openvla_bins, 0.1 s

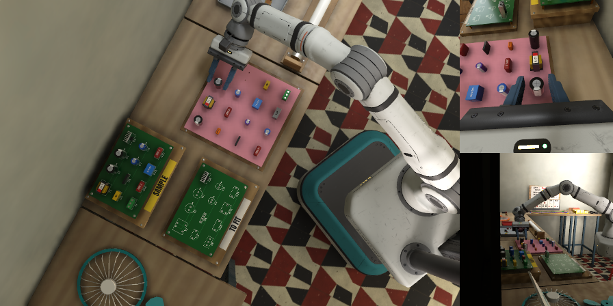R -34 -206 1411, -36 76 55, -89 -46 5, 41. Camera 1430, 0 -9 -100

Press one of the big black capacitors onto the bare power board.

128 128 129 128 128 128 95
